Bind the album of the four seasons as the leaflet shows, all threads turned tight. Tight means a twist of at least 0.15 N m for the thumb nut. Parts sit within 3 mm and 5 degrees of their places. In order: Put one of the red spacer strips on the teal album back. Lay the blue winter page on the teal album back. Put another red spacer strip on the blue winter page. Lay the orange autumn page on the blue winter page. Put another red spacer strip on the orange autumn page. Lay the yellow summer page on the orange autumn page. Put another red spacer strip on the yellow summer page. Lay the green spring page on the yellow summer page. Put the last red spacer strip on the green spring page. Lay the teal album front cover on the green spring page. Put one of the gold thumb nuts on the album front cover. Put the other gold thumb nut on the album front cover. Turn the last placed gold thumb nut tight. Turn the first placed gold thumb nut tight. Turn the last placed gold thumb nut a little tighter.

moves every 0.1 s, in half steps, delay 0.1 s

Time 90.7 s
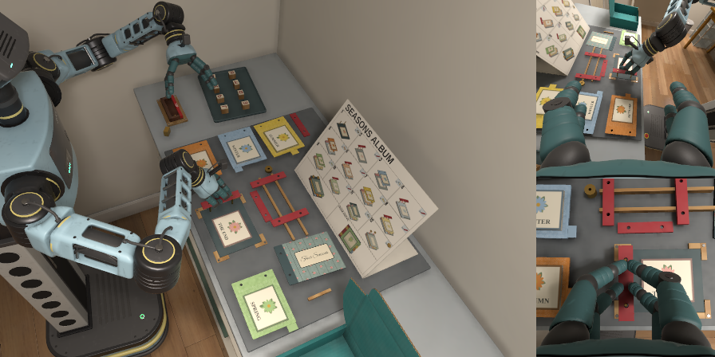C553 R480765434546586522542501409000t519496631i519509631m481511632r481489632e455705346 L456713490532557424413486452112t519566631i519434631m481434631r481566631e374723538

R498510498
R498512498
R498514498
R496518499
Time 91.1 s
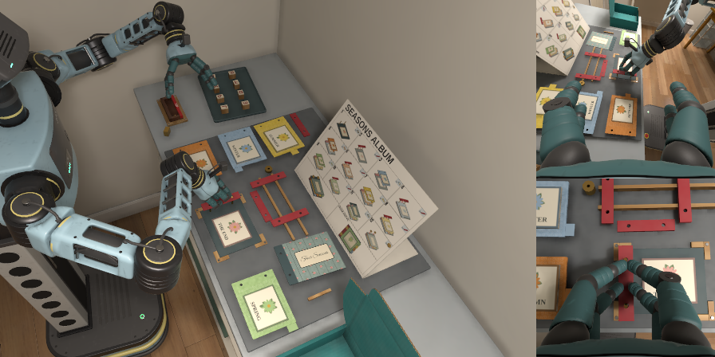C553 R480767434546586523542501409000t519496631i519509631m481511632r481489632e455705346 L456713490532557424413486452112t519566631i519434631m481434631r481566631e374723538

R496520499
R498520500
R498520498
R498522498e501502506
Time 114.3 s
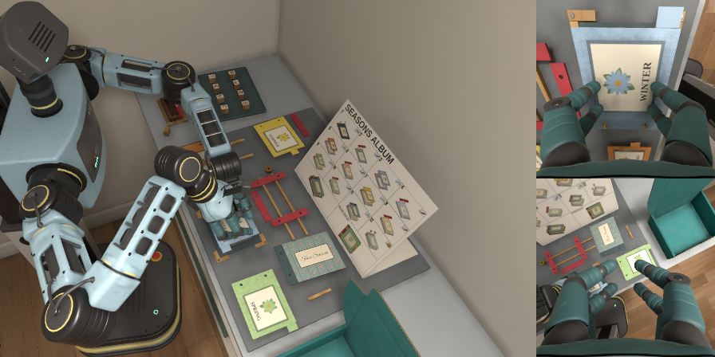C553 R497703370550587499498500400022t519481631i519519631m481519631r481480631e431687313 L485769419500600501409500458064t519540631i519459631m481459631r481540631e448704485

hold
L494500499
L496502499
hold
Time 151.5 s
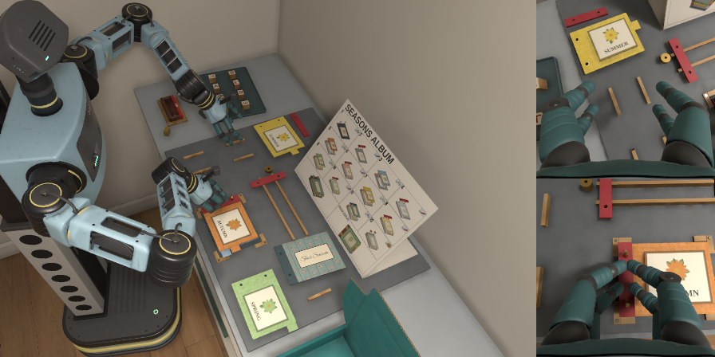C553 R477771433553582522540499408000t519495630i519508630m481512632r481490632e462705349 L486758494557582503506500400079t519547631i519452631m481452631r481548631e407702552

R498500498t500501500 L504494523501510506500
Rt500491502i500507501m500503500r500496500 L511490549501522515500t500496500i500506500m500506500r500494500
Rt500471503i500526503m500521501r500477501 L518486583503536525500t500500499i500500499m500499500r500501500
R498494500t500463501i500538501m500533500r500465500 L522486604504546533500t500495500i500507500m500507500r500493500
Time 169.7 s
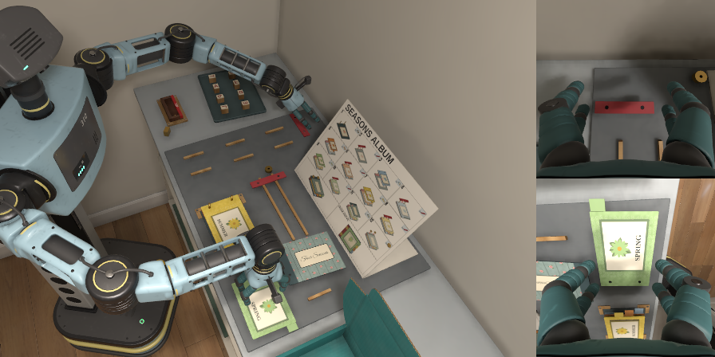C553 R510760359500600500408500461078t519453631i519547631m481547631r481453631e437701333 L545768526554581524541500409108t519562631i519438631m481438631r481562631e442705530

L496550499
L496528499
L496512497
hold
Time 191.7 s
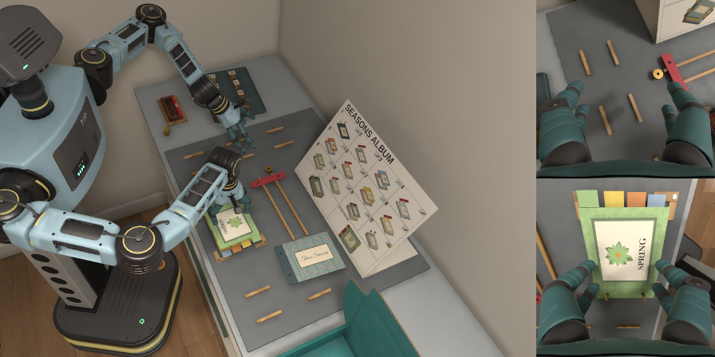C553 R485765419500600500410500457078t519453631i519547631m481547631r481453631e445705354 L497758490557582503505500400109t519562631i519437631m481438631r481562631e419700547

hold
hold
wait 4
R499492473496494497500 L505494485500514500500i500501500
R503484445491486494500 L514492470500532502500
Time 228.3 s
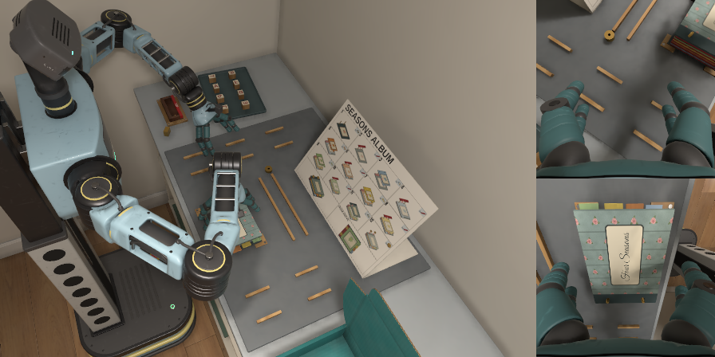C553 R486764415499600501409499458112t519421624i519578624m481579624r481422624e480699339 L476761483548583471446501416109t519563631i519437631m481438631r481563631e391706548

B490509444
B488511434
B486512428
B486512425
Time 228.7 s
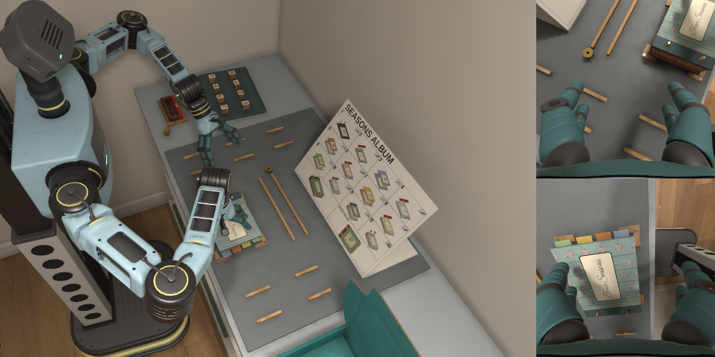C553 R478764401499600501404499472112t519421624i519578624m481579624r481422624e461699327 L479760469543583464434502425109t519563631i519437631m481438631r481563631e405706547

B486512425
B487512429
B488510437
B491508448
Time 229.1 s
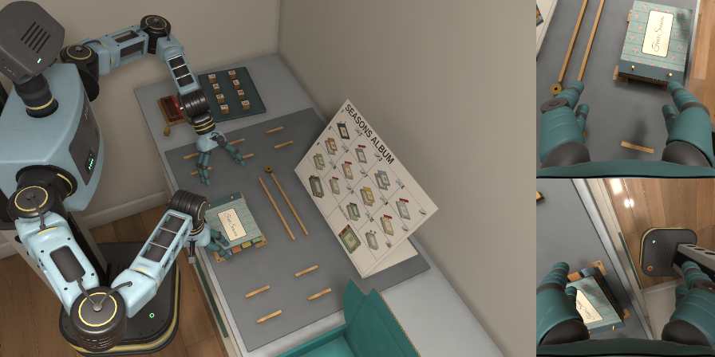C553 R464764383499600501400499493112t519421624i519578624m481579624r481422624e432699315 L479760450534583455419502441109t519563631i519437631m481438631r481563631e424706541

B493506460
B495504475
B498502489
B499502490
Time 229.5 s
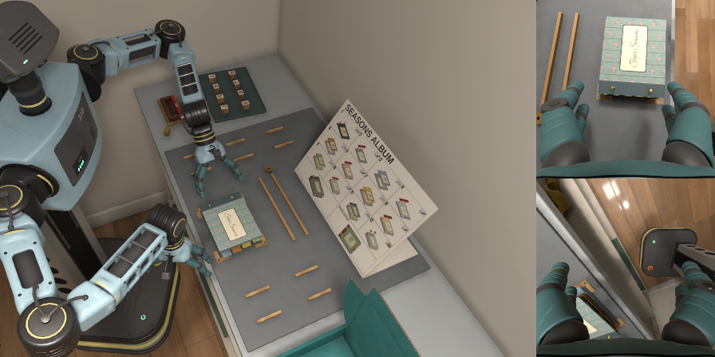C553 R455764375500600501400499506112t519421624i519578624m481579624r481422624e414699310 L478760439528583452413502452109t519563631i519437631m481438631r481563631e435706536

B498505478
B496508462
B495511449
B494513438
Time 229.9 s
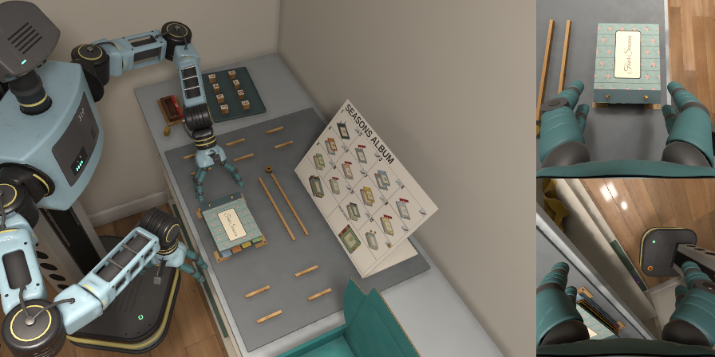C553 R451765371499600501401499512112t519421624i519578624m481579624r481422624e406699310 L478761434525583450410501457109t519563631i519437631m481438631r481563631e440706534

B493515430
B493516426
B493516425
B494515428
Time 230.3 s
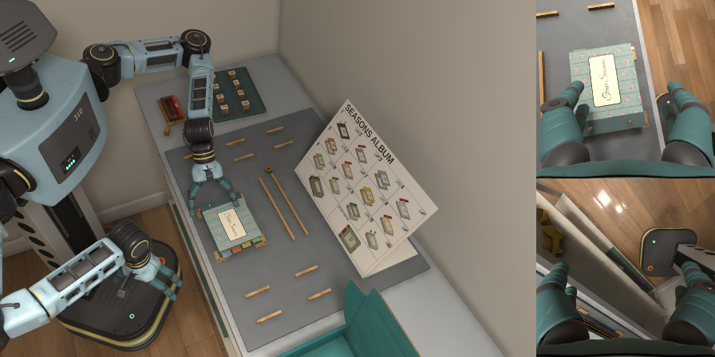C553 R435764362500600501405499531112t519421624i519578624m481579624r481422624e380699310 L474760418515583446403502475109t519563631i519437631m481438631r481563631e457706524

B494513435
B495511445
B496509458
B497506472
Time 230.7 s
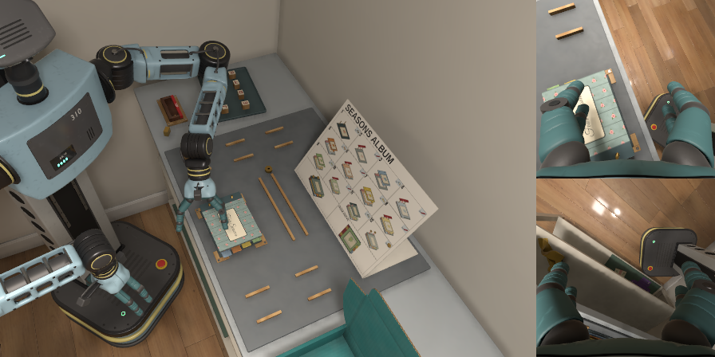C553 R419764356500600501413499548112t519421624i519578624m481579624r481422624e355699316 L468760404504583444400502494109t519563631i519437631m481438631r481563631e471706510

B499503487
hold
hold
hold
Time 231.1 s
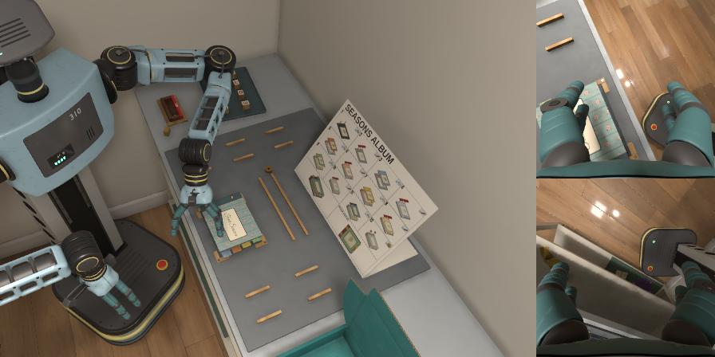C553 R415764355500600501415499553112t519421624i519578624m481579624r481422624e348699318 L466760400502583444400502500109t519563631i519437631m481438631r481563631e475706506

hold
L512498521500494500500t500495500i500505500m500504500r500495500
L530498543498486500500t500487500i500512500m500511500r500488500
L550496569498478500500m500511500r500488500
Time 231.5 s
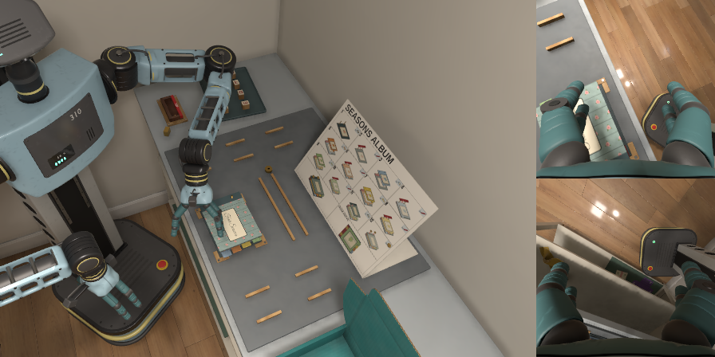C553 R415764355500600501415499553112t519421624i519578624m481579624r481422624e348699318 L466760401502583444400502499107t519562631i519438631m481438631r481562631e474706507

L561496585498474500500t500488500i500511500m500510500r500488500
L567496595498470500500t500488500i500511500m500510500r500488500
L572496600498468500500t500487500i500511500m500510500r500488500
L572496600498468500500t500488500i500511500m500510500r500488500
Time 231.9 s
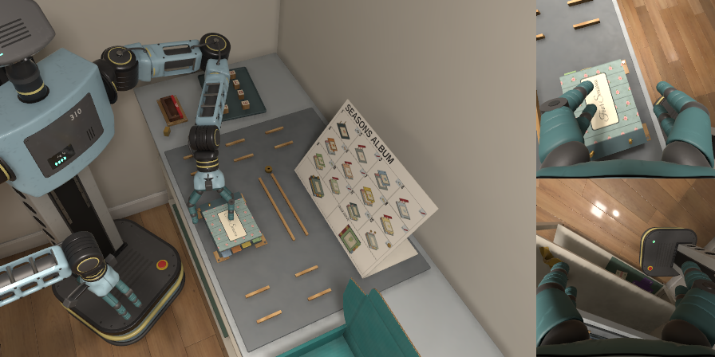C553 R415764355500600501415499553112t519421624i519578624m481579624r481422624e348699318 L477760414510582444401501484078t519546631i519452631m481450632r481548631e469704521

L574496600498468500500t500488500i500511500m500510500r500488500
L572496600498468500500t500488500i500511500m500511500r500488500
L574496600498468500500t500495500i500512500m500511500r500488500
L572496600500466500500t500495500i500511500m500511500r500495500
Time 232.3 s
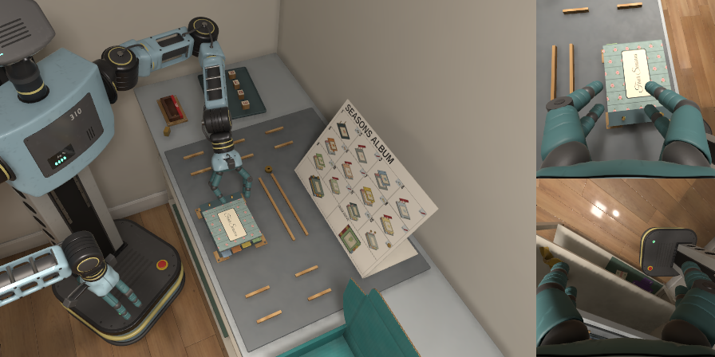C553 R415764355500600501415499553112t519421624i519578624m481579624r481422624e348699318 L490759431521581445406501465050t519531631i519464632m481462632r481534631e459700534

L574496598500466498500t500497500i500505500m500505500r500495500
L572496598498468498500i500504500m500506500r500497500
L574496598498468498500t500497500i500505499m500505499r500494499
L572496600498468498500t500492498i500514496m500514496r500487496
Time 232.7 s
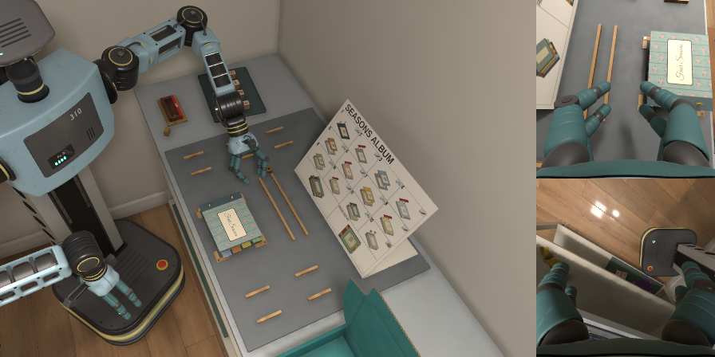C553 R415764355500600501415499553112t519421624i519578624m481579624r481422624e348699318 L503759449532580450415501447037t519526631i519473632m481471632r481527631e450696542

L572496600498466498500t500499500i500501500m500502500r500499500
L572496600498468498500t500502500m500499500
L572494598498468498500t500504501e481498513
L572494598500468498500e488502508
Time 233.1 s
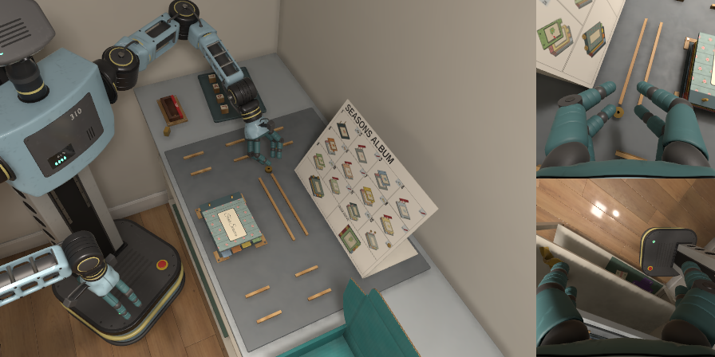C553 R415764355500600501415499553112t519421624i519578624m481579624r481422624e348699318 L517758467542579456427500432029t519523631i519478631m481477631r481522630e445694546

L572494598500466498500e493502505
L572494598500466498500i500499500e497500504
L572496598498466498500e502502498
L575496596499466496500
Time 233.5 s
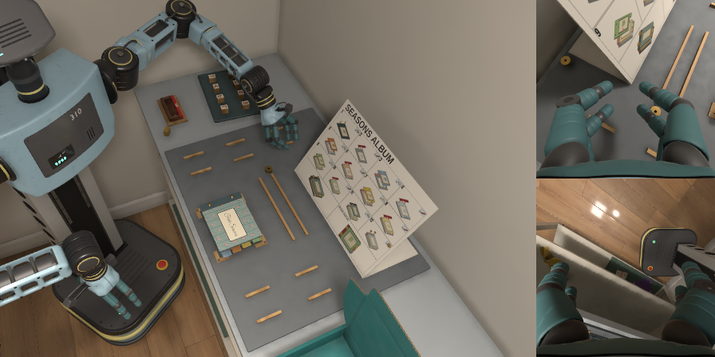C553 R415764355500600501415499553112t519421624i519578624m481579624r481422624e348699318 L530758484550579464441500419033t519525631i519475631m481475631r481524631e443694547

L580496591499462496500
L592496573499454496500
L604496551499446496500
L611498516501452496500
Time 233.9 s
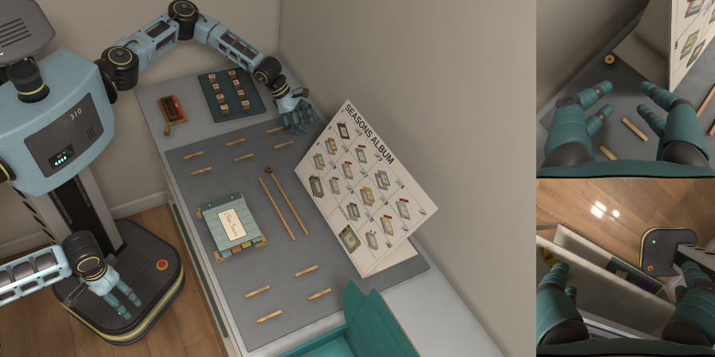C553 R415764355500600501415499553112t519421624i519578624m481579624r481422624e348699318 L545757500558578475461500408034t519525631i519475631m481475631r481524631e446695545

L615498488501464496500
L609496465501480496500
L599498454e579520408
L576506458
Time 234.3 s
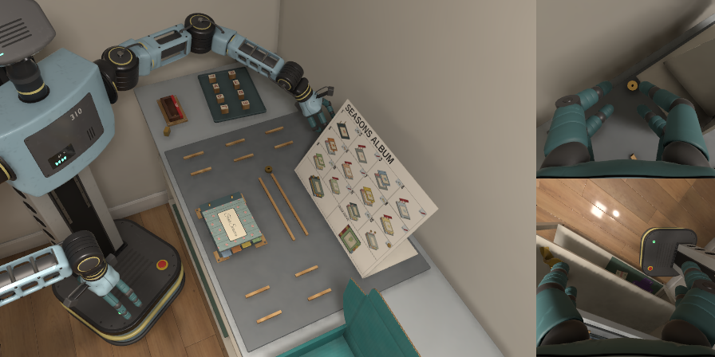C553 R415764355500600501415499553112t519421624i519578624m481579624r481422624e348699318 L565757501563577489483499401034t519525631i519475631m481475631r481524631e460699534

L551514467
L524512480
L508506489
hold
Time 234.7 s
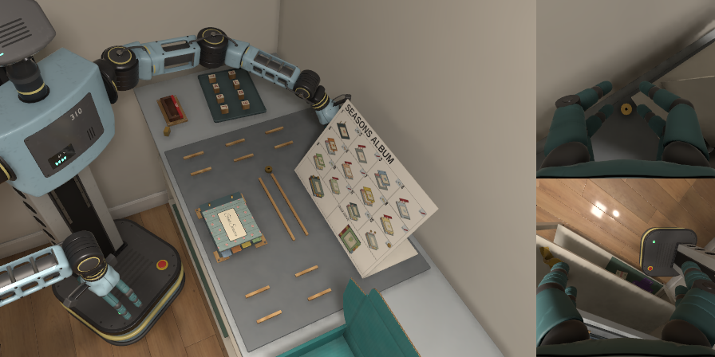C553 R415764355500600501415499553112t519421624i519578624m481579624r481422624e348699318 L576759496563577490485500401034t519525631i519475631m481475631r481524631e468702522

hold
hold
hold
L498498500
L496508499
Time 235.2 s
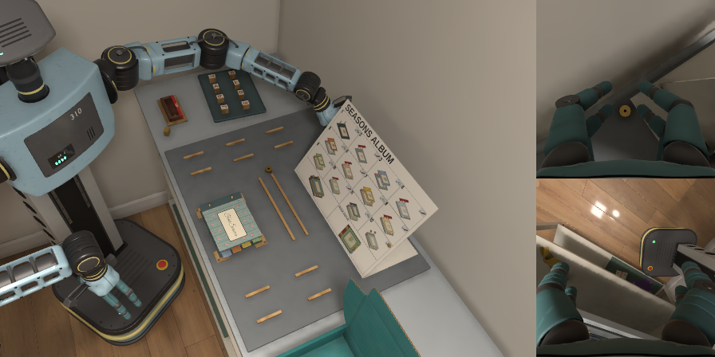C553 R415764355500600501415499553112t519421624i519578624m481579624r481422624e348699318 L576759495564576490485500401034t519525631i519475631m481475631r481524631e468702521

L496528501
L496552499
L496568499
L496570499
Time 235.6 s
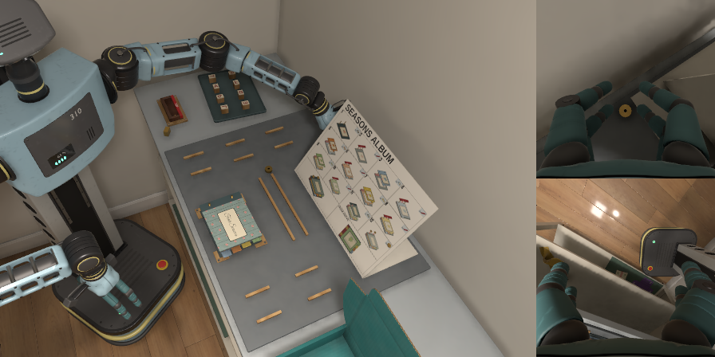C553 R415764355500600501415499553112t519421624i519578624m481579624r481422624e348699318 L576765495564576490485500401034t519525631i519475631m481475631r481524631e469704520

L496560501
L496540501
hold
hold
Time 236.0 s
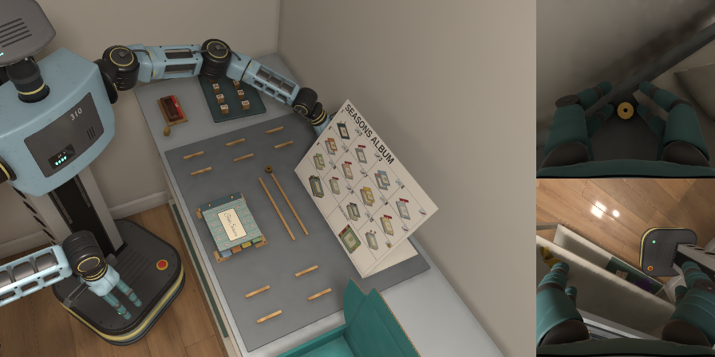C553 R415764355500600501415499553112t519421624i519578624m481579624r481422624e348699318 L576775495564576490485500401034t519525631i519475631m481475631r481524631e470708517

hold
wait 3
L496496497
hold
hold
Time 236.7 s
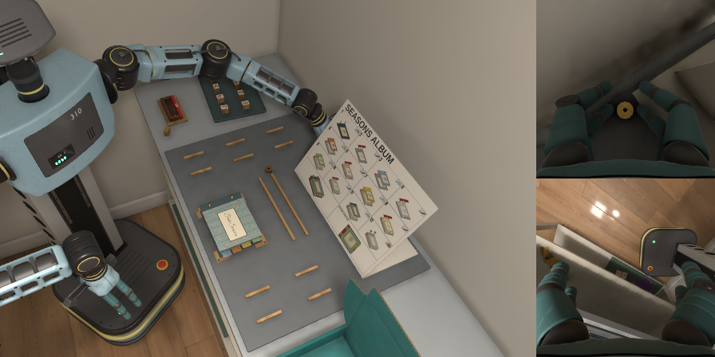C553 R415764355500600501415499553112t519421624i519578624m481579624r481422624e348699318 L576776495564576490485500401034t519525631i519475631m481475631r481524631e470708517

Lr500501500
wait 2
Lt500495500i500506500m500504500r500495500
hold
Lt500495500i500506500m500504500r500495500
Lt500495500i500506500m500504500r500495500
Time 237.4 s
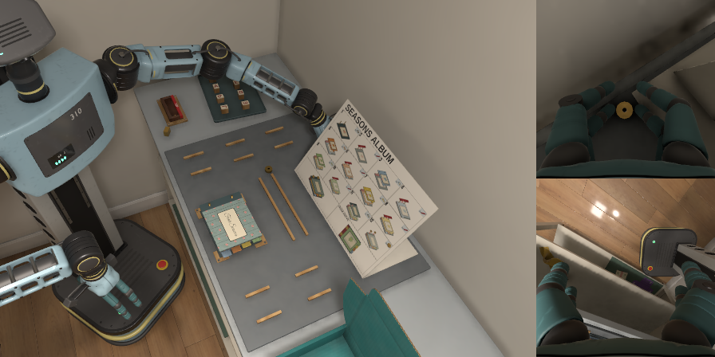C553 R415764355500600501415499553112t519421624i519578624m481579624r481422624e348699318 L576776495564576490485500401026t519521631i519479631m481478631r481521631e470708517

Lt500495500i500506500m500504500r500495500
Lt500495500i500506500m500504500r500495500
Lt500495500i500506500m500499500r500498500
Lt500495500i500506500m500499500r500500499
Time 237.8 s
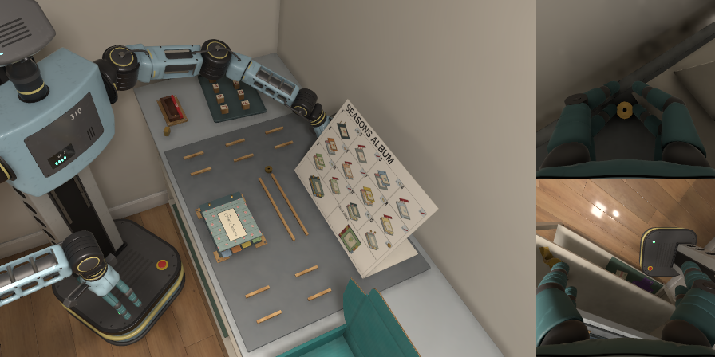C553 R415764355500600501415499553112t519421624i519578624m481579624r481422624e348699318 L576776495564576490485500401014t519515631i519485631m481480631r481517631e470708517

Lt500495500i500506500
Lt500495500i500506500
Lt500495500i500506500
Lt500495500r500501501
